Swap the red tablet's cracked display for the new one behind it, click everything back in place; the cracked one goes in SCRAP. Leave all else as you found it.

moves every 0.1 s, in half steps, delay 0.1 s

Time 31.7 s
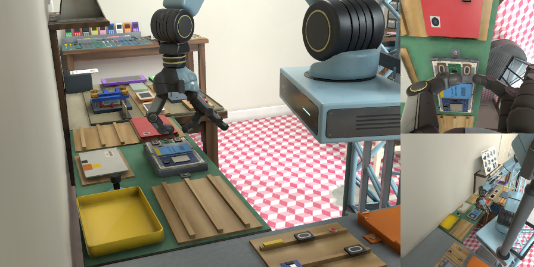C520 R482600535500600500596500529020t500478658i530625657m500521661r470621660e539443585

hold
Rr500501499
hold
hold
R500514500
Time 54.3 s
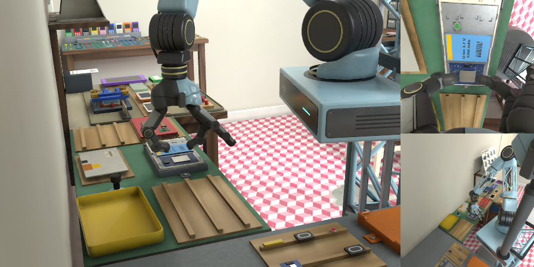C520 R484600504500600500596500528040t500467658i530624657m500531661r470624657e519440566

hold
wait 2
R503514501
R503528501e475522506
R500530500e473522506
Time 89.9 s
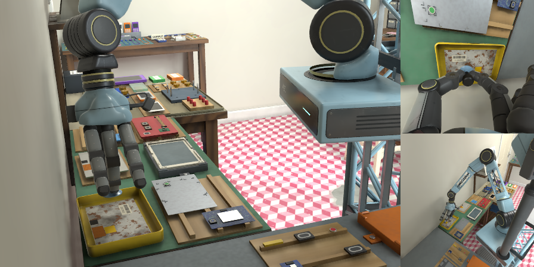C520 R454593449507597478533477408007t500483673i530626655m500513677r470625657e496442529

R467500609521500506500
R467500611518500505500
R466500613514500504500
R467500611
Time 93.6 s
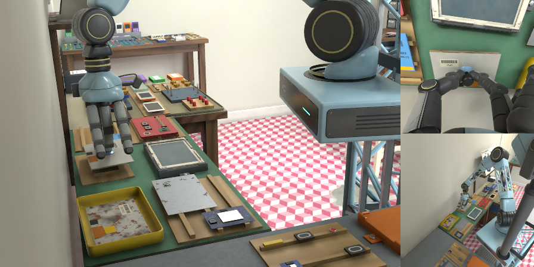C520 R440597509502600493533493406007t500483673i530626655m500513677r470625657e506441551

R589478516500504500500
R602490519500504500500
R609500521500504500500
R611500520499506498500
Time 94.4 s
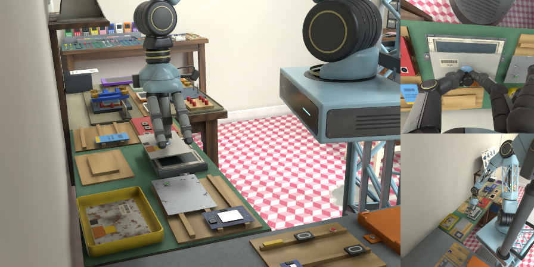C520 R477594515502600493528493404007t500483673i530626655m500513677r470625657e528426548

R506524500
hold
hold
hold
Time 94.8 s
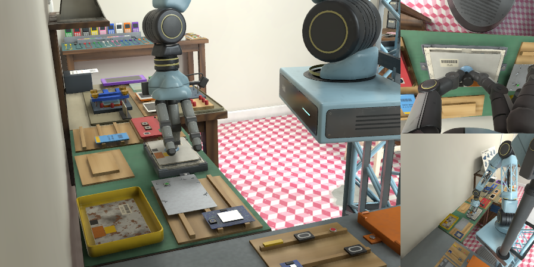C520 R480599516502600493527493404007t500483673i530626655m500513677r470625657e526427548

hold
hold
hold
R501502502502498506500
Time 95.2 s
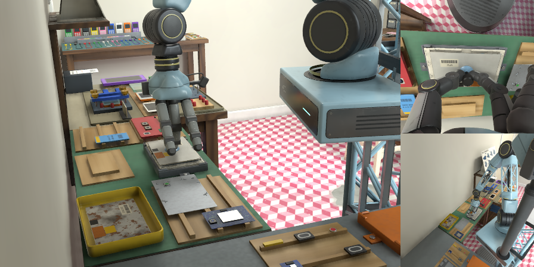C520 R480599516502600493527493404007t500483673i530626655m500513677r470625657e526427548

R501504504501498510500
R503504503500498508500
R503504501501500504500
R504502501
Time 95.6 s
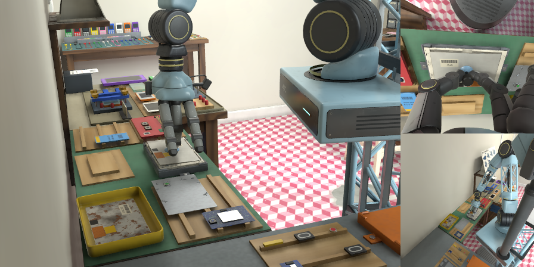C520 R480599516497600493529494404007t500483673i530626655m500513677r470625657e526426546

R505500496
R504502499501500497500
R501504497500500494500
R499506498500500492500
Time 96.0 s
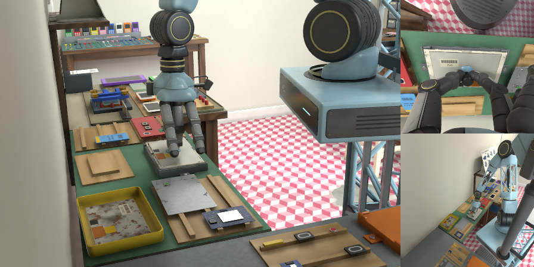C520 R481600516498600493528494404007t500483674i530626655m500513677r470625657e526426545

R497508499500500492500
R497508499
R497508499
hold
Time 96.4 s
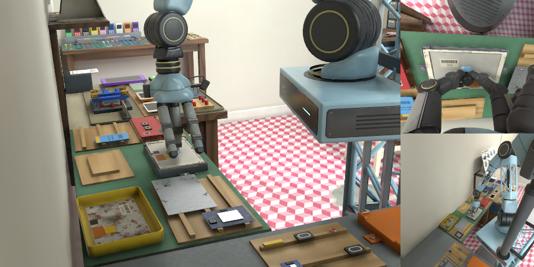C520 R480601516502600493528492404007t500483674i530626655m500513677r470625657e524428548

hold
R499508503492500496500
R497508505483500493500e503528570
R498506507476500491500e507538590
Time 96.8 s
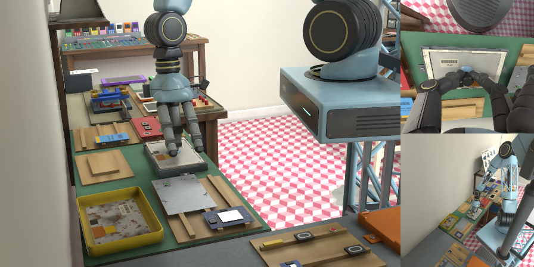C520 R480601516503599489528489405007t500483673i530626655m500513677r470625657e524429551

R498508507472500490500e511548603
R496508508467500489500e515560617
R498508507472500492500e512552595
R499506503e506532555
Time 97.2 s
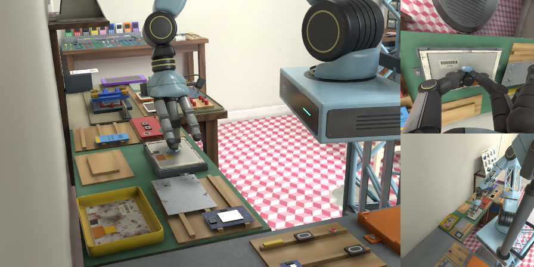C520 R480600518509595471526470408007t500484673i530626655m500513677r470625657e528436568

R499498498e506510519
R499486496e514496504
R501470491503500501500e519476480
R504458480508498504500e520456450
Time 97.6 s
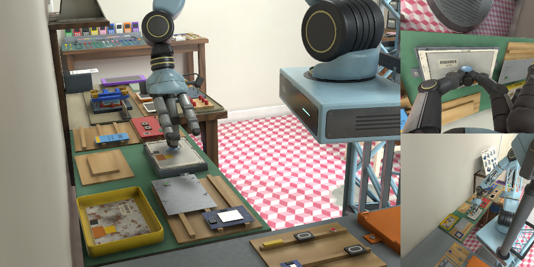C520 R480598517510594468526467409007t500483673i530626655m500513677r470625657e530439574

R509466453514498506500e507452427
R510482426521500506500e486460414
R513494412521500506500e472470410
R512498417519500507500e471476413
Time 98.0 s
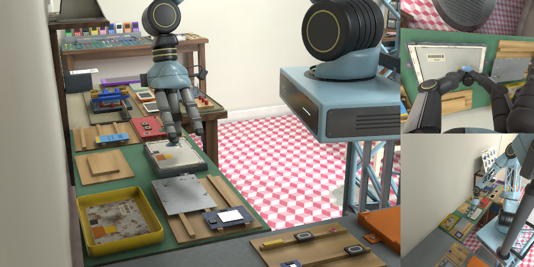C520 R481593507506598479528479406007t500483673i530626655m500513677r470625657e531430561

R510498426518500505500e473480418
R513500421516500504500e469492432
R513500406511500503500e461504449
R516500397505500503500e455510455
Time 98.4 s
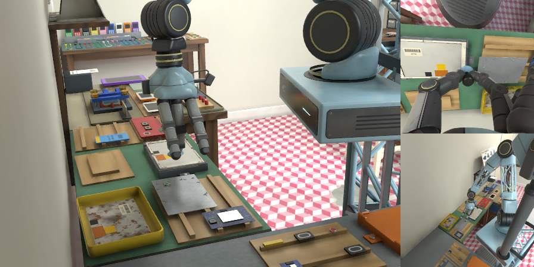C520 R484592490503600492528492404007t500483673i530626655m500513677r470625657e525426544

R516500395e459508448
R513502402e463506442
R511504415e468508445
R510512436e472508450
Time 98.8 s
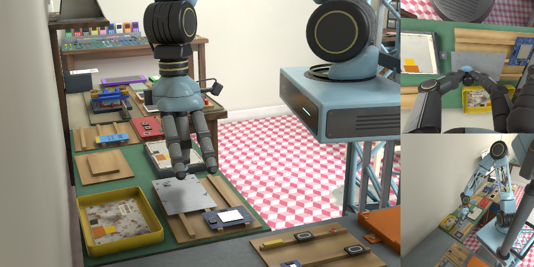C520 R487593469502600494528494404007t500483673i530626655m500513677r470625657e517428532

R507522462e474510456
R503522484
R499512498
hold
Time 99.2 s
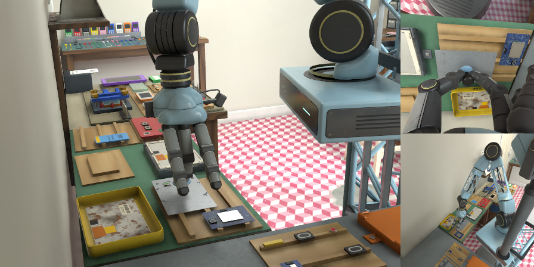C520 R488597462502600494528493404007t500483673i530626655m500513677r470625657e511429523

R500500500
R500500500
hold
hold
hold
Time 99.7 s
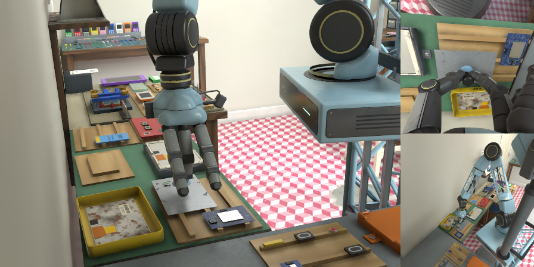C520 R488597462502600493528493404007t500483673i530626655m500513677r470625657e511429523

R499516498
R499530498
R499534498
R502524499
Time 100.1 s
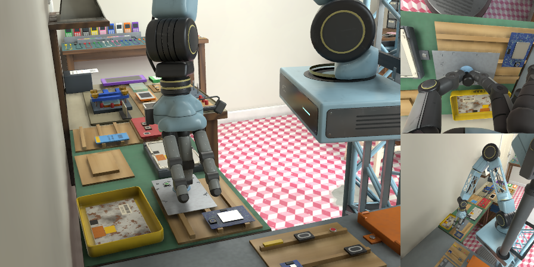C520 R487601462502600493528493404007t500483673i530626655m500513677r470625657e508431521

R502512499
R501508502500500500500
R500500500
R501492502
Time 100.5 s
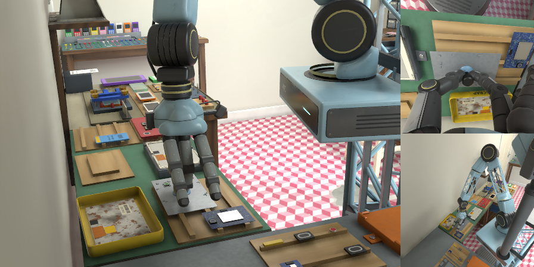C520 R487602462502600492528492404007t500483673i530626655m500513677r470625657e507432519

R501482504
R500476506
R498476515
R496482520
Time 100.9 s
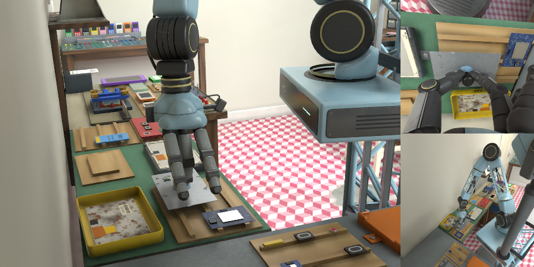C520 R487599463502600493528493404007t500483673i530626655m500513677r470625657e509430522

R498488515
R500496506
hold
hold
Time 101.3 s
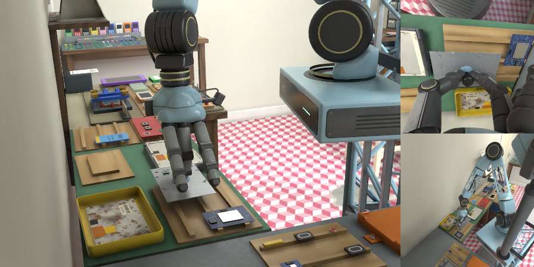C520 R487597465502600493529492404007t500483673i530626655m500513677r470625657e512429525

hold
R497484524
R491472553
R488476583e551480549
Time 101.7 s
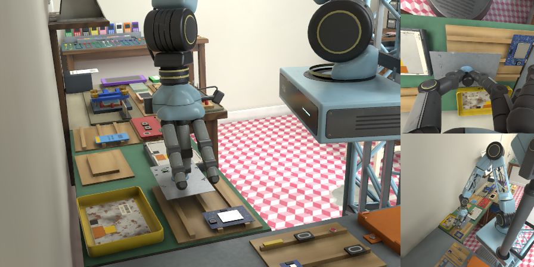C520 R486595468502600493529493404007t500483673i530626655m500513677r470625657e513428527

R485490599
R483498606
R482500612502502499500
R483502614
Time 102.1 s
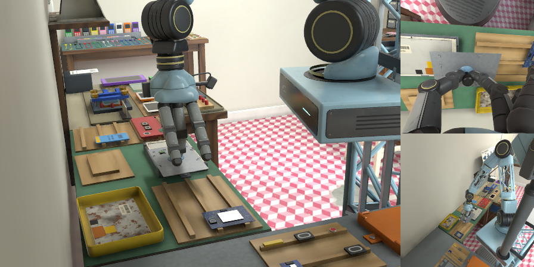C520 R484592489502600492529492405007t500483673i530626655m500513677r470625657e523426539

R484502610
R485504601
R487510586
R491522553
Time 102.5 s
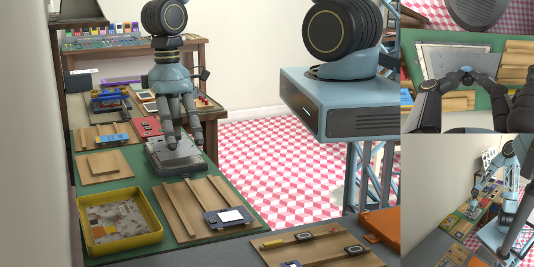C520 R480593511502600492528492404007t500483673i530626655m500513677r470625657e529427552

R498530526
R498524507
hold
hold
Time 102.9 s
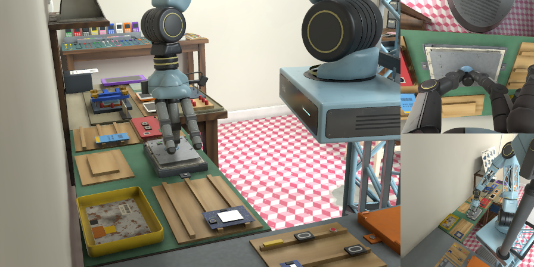C520 R480598516502600493528492404007t500483673i530626655m500513677r470625657e527430556

hold
hold
hold
hold
R503504501499502504500
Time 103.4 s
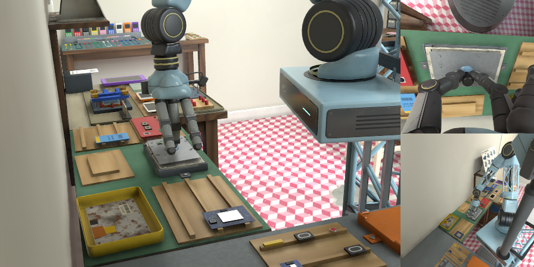C520 R480598516502600493528493404007t500483673i530626655m500513677r470625657e527430556

R503506503499502509500
R504504501500500508500
R502502499
R504502499
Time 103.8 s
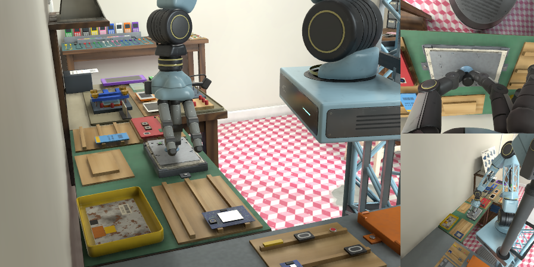C520 R480599516497600493528494404007t500483673i530626655m500513677r470625657e527429553

R506502500
R506502498499500498500
R501502497499500496500
R499504498500500494500
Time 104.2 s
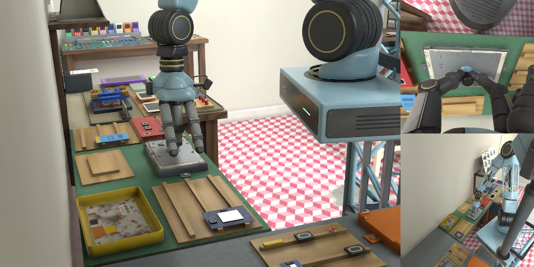C520 R481600516498600493527494404007t500483673i530626655m500513677r470625657e527428553

R499506498500500494500
R497506499
R498506501
hold
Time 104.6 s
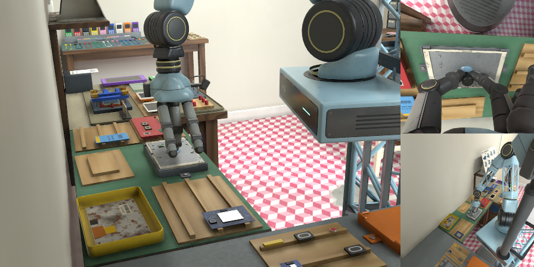C520 R480600516501600493528492404007t500483673i530626655m500513677r470625657e525430555

R500506500501500497500
hold
hold
R499504503491500497500
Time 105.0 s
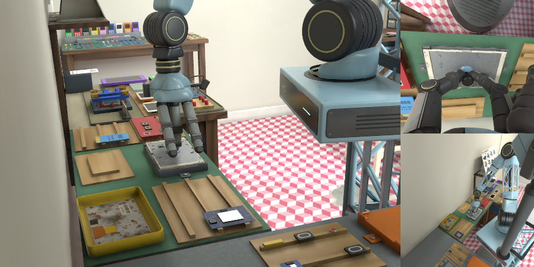C520 R480600516502600492528492404007t500483673i530626655m500513677r470625657e525431556

R498504507479500492500e513536582
R499504511470500491500e521552607
R497506509465500490500e525566620
R499506509467502489500e524566610
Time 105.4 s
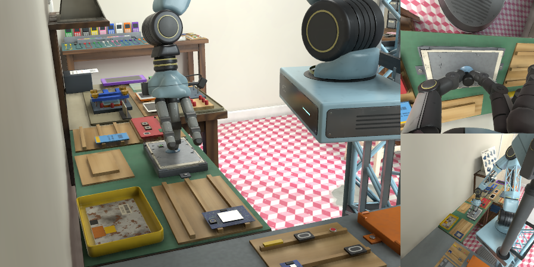C520 R480600517506597478527478406007t500484673i530626655m500513677r470625657e528436568

R499506504
R500500500
R501488497497500499500
R496476501500500500500
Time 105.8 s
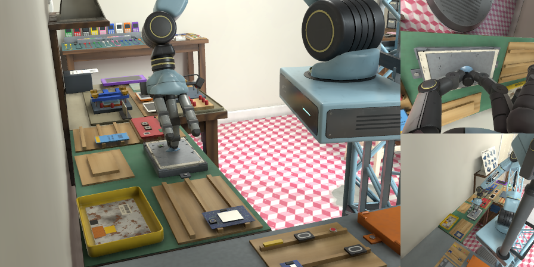C520 R480599518509594468526466409007t500484673i530626655m500513677r470625657e532443581

R488464508507500502500
R470466520514500504500
R444478536521498506500
R426490550525498507500
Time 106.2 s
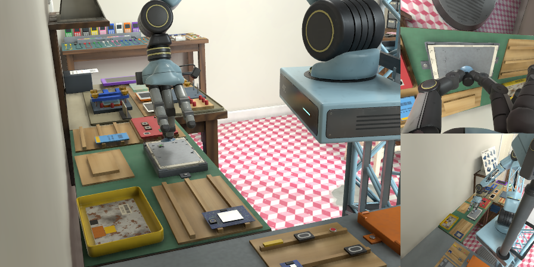C520 R476593521507596474526473407007t500484673i530626655m500513677r470625657e535438577

R415496556528500508500
R413498558523500507500
R414500560516500505500
R415500562509500503500
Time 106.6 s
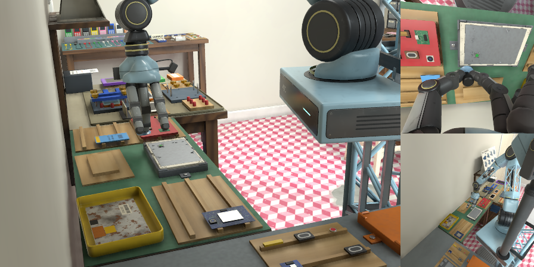C520 R459592533503599490528489405007t500484673i530626655m500513677r470625657e528436568

R416500561
R422500558
R430504551503500501500
R447510539
